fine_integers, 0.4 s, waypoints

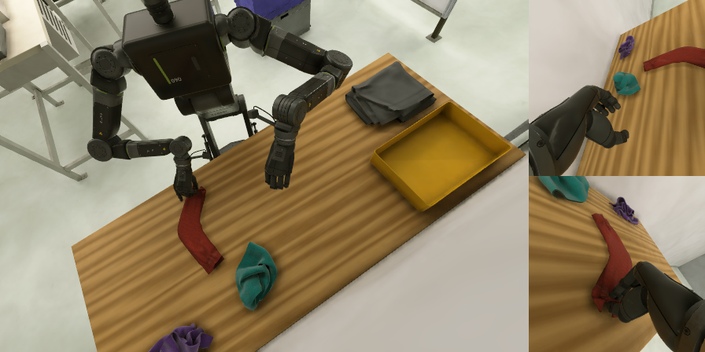R 349 -135 821, 12 -4 -99, 94 -32 12, 3, tips 15 26 124, 20 42 123, 4 45 125, -12 46 122, -28 90 109. L 463 228 1068, 0 0 -100, -85 53 0, 45, tips 15 -17 125, 21 -77 125, 4 -77 125, -13 -76 121, -27 -79 109. Base. Camera 793 224 1786, -42 -5 -91, 18 97 -14
34860,-13520,82103,24695,17745,1084,256,1535,2590,12355,2019,4241,12266,427,4451,12457,-1216,4645,12192,-2797,9012,10894,46341,22803,106810,-15213,27467,-18,4487,1510,-1668,12454,2091,-7657,12547,438,-7655,12488,-1257,-7650,12146,-2745,-7867,10931,0,0,0

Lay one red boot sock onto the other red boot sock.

35353,-13695,84225,25865,18577,-533,0,1638,4315,11943,1949,3606,12019,467,4074,12258,-1217,4718,12191,-2775,9027,10900,46382,22776,106805,-15217,27474,-24,4431,1516,-1648,12411,2092,-7585,12542,456,-7735,12529,-1276,-7695,12168,-2766,-7866,10975,-7,8,1
